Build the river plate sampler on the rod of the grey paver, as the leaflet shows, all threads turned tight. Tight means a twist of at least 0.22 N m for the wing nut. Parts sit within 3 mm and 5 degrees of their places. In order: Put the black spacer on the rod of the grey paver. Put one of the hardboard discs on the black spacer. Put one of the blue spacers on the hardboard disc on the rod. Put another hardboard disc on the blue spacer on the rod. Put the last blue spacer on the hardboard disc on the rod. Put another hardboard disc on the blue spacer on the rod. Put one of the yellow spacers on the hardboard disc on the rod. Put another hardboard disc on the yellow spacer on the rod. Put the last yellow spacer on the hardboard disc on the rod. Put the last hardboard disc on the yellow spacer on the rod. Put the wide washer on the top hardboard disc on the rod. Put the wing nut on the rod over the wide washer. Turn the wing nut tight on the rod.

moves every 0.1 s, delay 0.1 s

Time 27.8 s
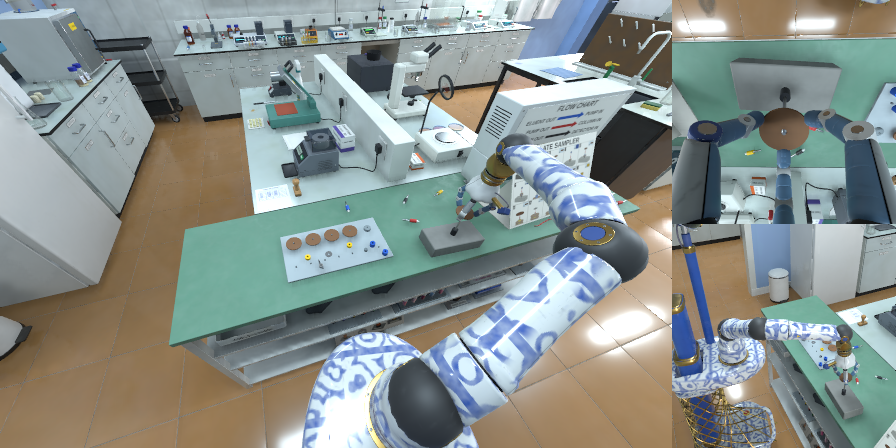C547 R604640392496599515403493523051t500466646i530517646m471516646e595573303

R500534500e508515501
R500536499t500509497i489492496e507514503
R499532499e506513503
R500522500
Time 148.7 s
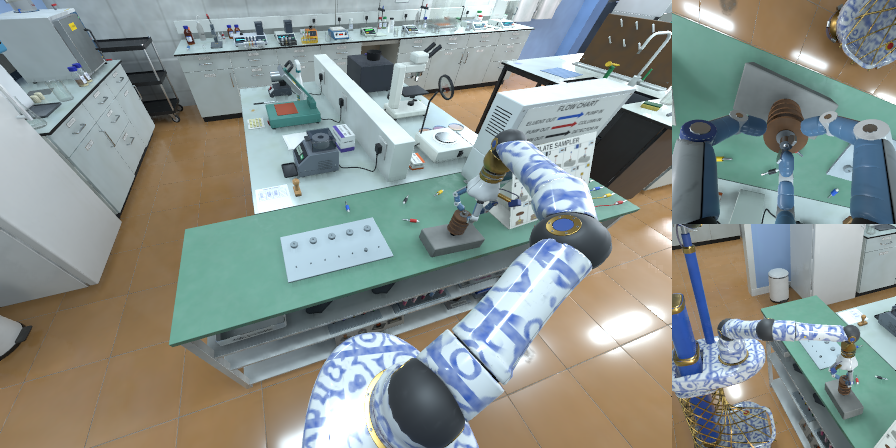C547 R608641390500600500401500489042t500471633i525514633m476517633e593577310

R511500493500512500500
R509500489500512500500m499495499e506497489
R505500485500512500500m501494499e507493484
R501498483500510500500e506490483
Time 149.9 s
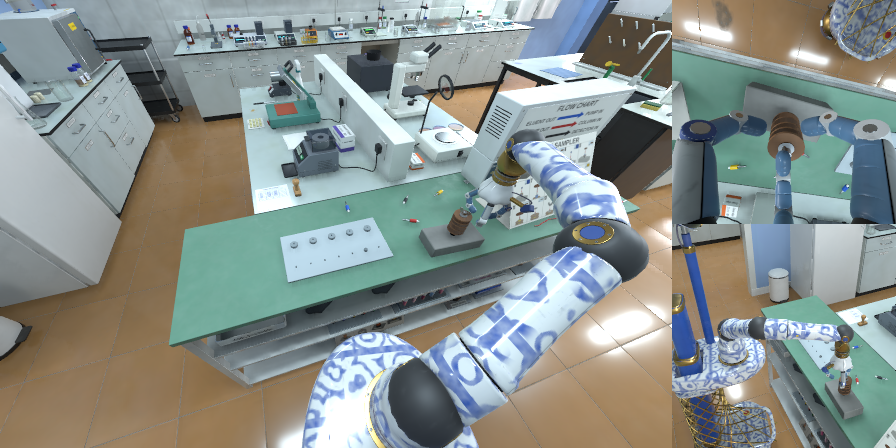C547 R611637382500600500400500500041t500471633i525514633m475514632e595573303

R478501511500485500500
R484508510499481500500
R496514508499483500500
R502511509500494500500
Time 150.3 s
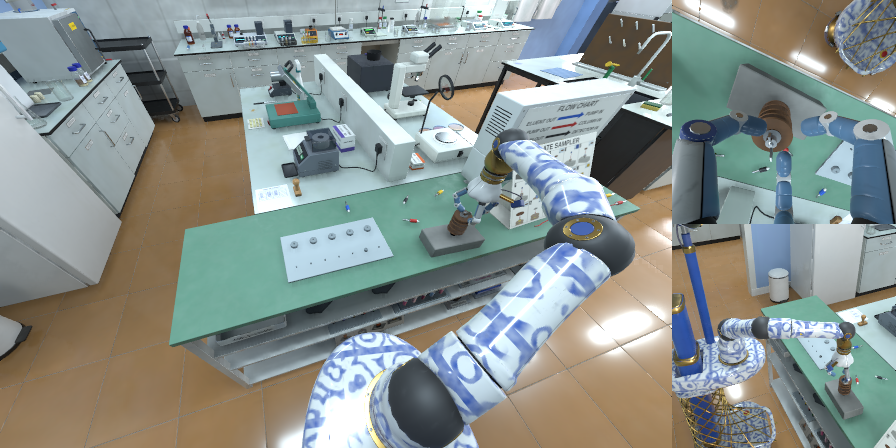C547 R605639386500600500402500478042t500471633i525514633m475514633e594573306

R502504510501505500500
R505500509501511500500
R509500506500512500500
R512500502500512499500
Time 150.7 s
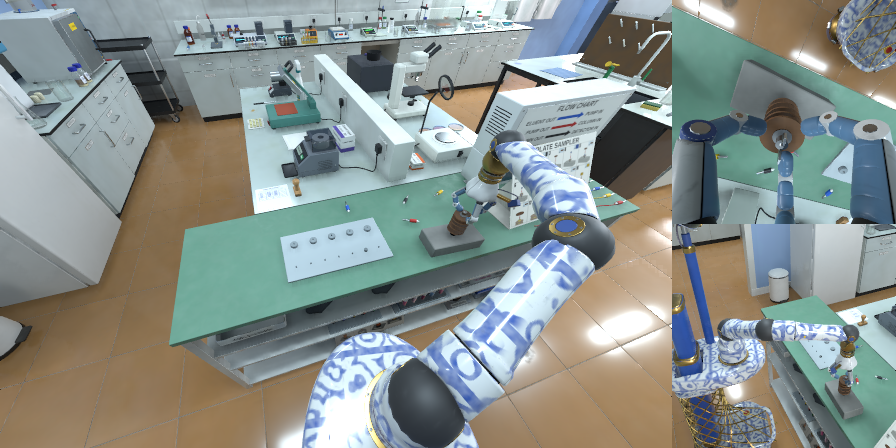C547 R606641390499600500401499485041t500471633i525514633m476516632e593577310

R512500498500512499500m498497500
R511499493500512500500
R509499488500512500500m499495500e507497489
R505500484500512500500m501494499
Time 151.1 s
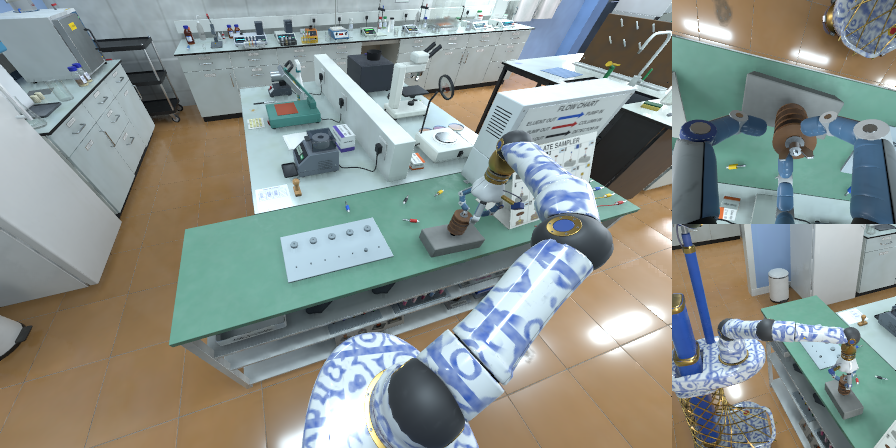C547 R611641389500600500400500502044t500471633i525514633m473517633e593577310

R501499483500510500500
R499491487500499500500m505496498
R497485493500487500500
R486489502500481500500m505499498
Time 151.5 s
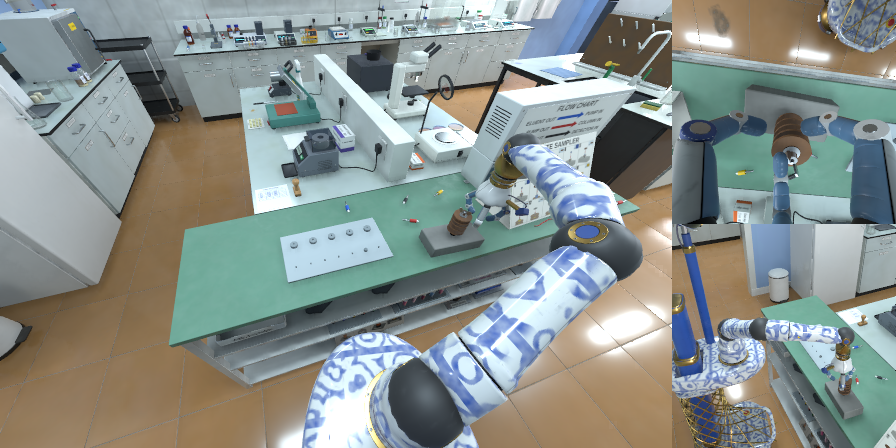C547 R611639383500600500400500507042t500471633i525514633m472511633e595574304

R477497509499480500500m504500499
R484507510499481500500m501503500
R496514508500483500500m499503501
R502511509500494501500
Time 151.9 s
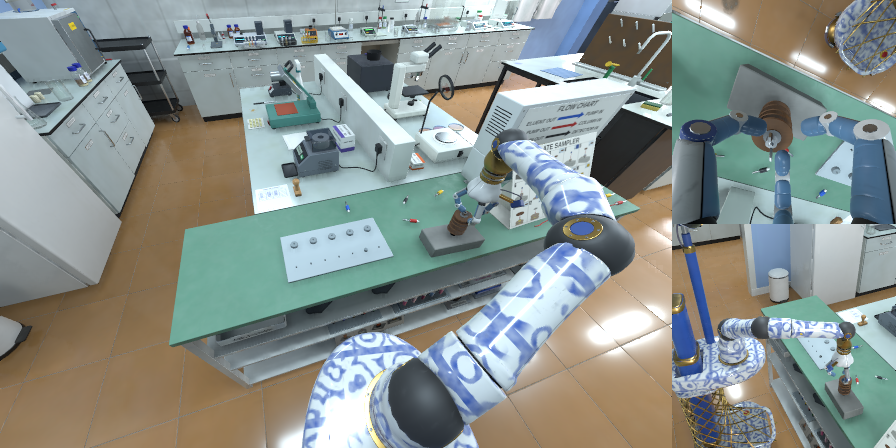C547 R605639386500600500402500478040t500471633i525514633m476512632e594573306

R503504511500506500500
R506500509500511500500
R509500506501512500500m499500500
R511500502501512500500
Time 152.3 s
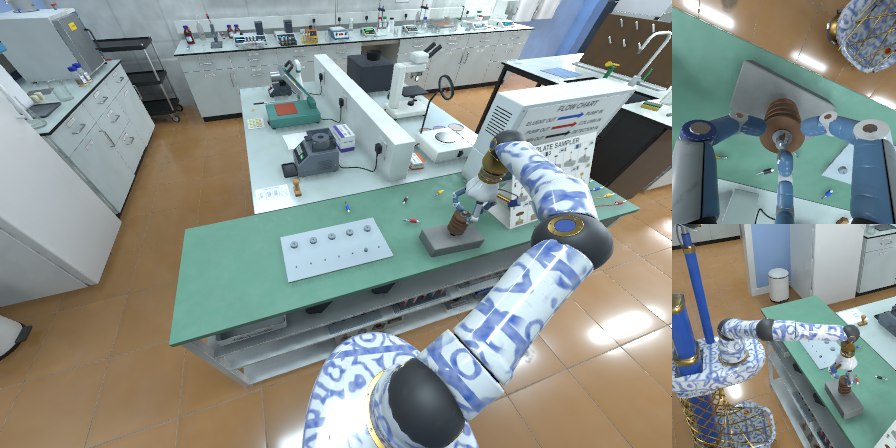C547 R607641390499600500401499485042t500471633i525514633m476516633e593577310

R512500498500512499500m498497500e503504499
R511500493500512499500
R509500488500512500500m499495500
R505500484500512500500m501495499
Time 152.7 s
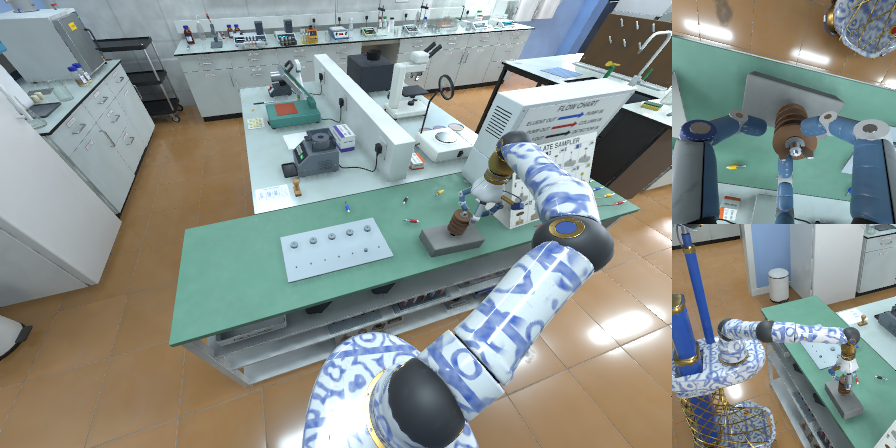C547 R611641389500600500400500502044t500471633i525514633m473517633e594578310

R501498483500509500500
R499491487500499500500m505497498
R497485493500488500500m506498498
R486489502499482501500m506499498
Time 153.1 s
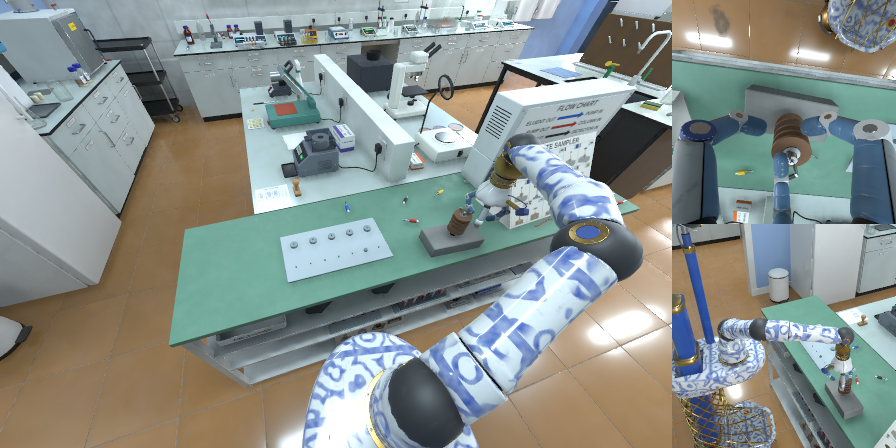C547 R611639383500600500400500507043t500471633i525514633m472512633e595574304

R477497509499480500500
R484508511500480500500m500502500
R496514508500483500500
R502511508500494500500
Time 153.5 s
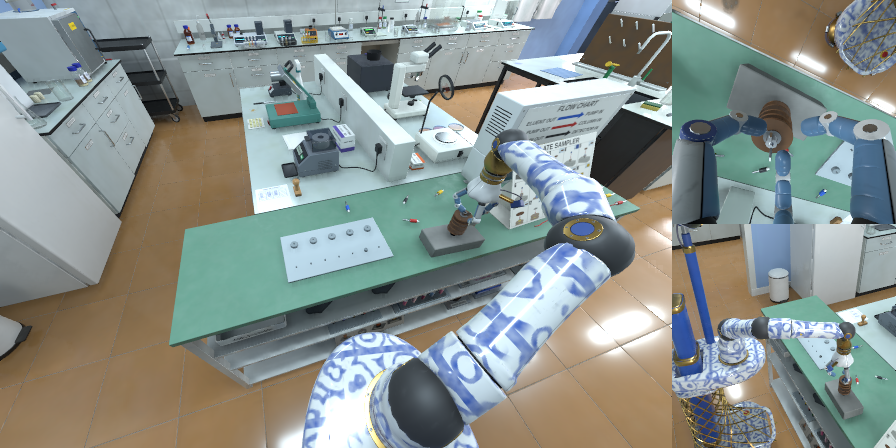C547 R605640386500600500403500478040t500471633i525514633m476513632e594574306

R503504510500505500500m499501501
R506500509500511500500
R509500507501512500500
R511500503501512500500
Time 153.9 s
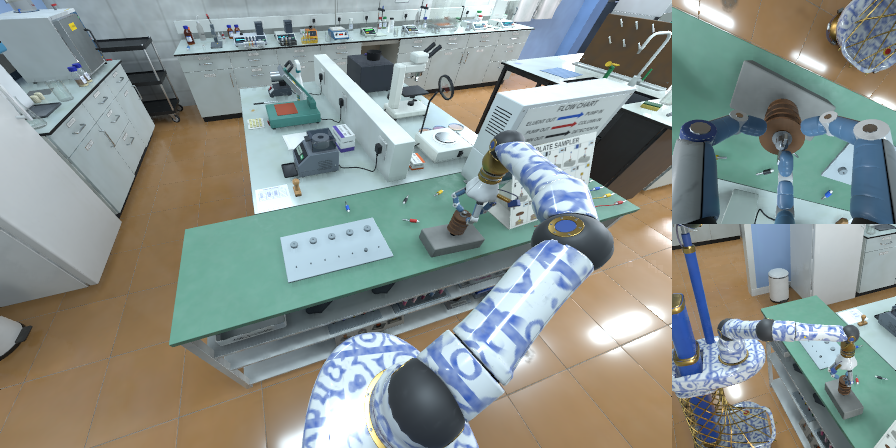C547 R607641390500600500401500484041t500471633i525514633m477516632e593577310

R512500498500512500500m497498500
R511500492500512499500m498496500e505500494
R509500488500512499500
R505499484500512500500m501495499
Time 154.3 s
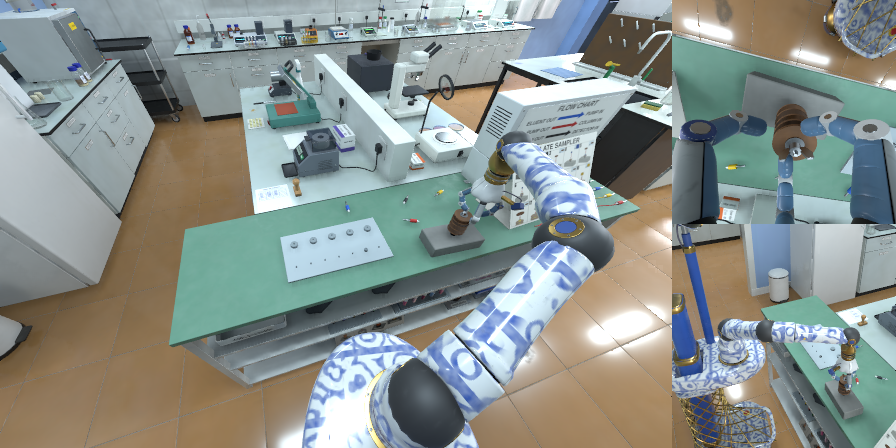C547 R611642389500600500400500501044t500471633i525514633m472517634e594578310

R501498483500510500500m503495498
R499491487500500500500
R499485492500489501500m506498498
R499489496500490501500m505499498
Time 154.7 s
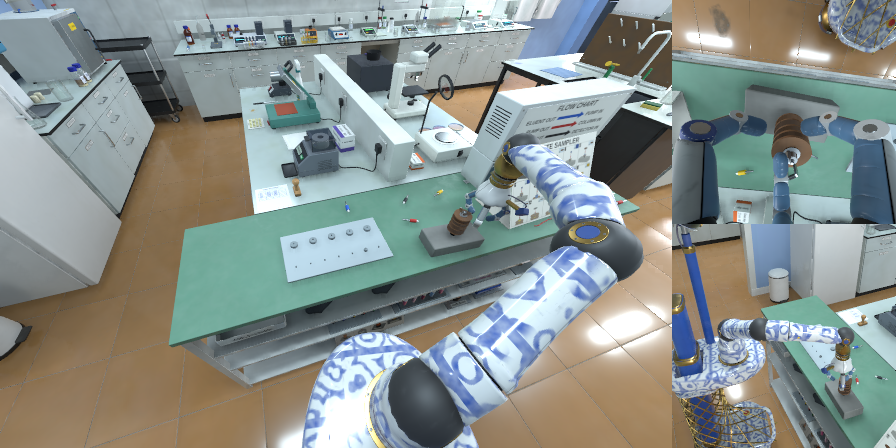C547 R611639383500600500400500507043t500471633i525514633m472512633e595574304

R500496499500496500500m504501499
Rm500502501
Rm499503501
R498500501500499500500
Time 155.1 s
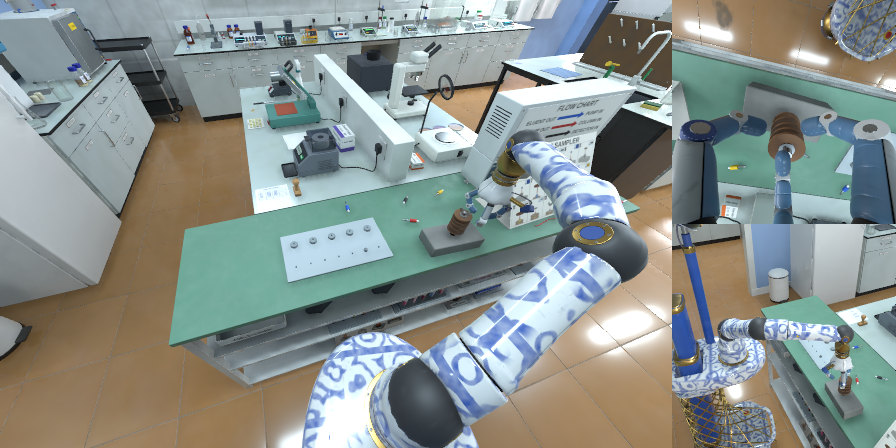C547 R611637383500600500400500500041t500471633i525514633m476513632e595573303

R487500505500492500500
R477501510499484500500
R484507510499481500500
R496514508500483500500
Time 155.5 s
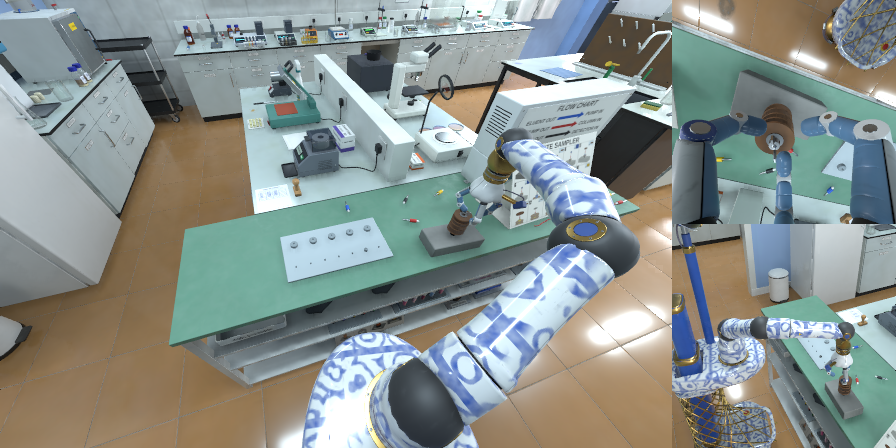C547 R605638385500600500401500484042t500471633i525514633m475515633e594573305

R502511509500494500500
R503504511500506500500
R505500509501511500500
R509500506501512500500
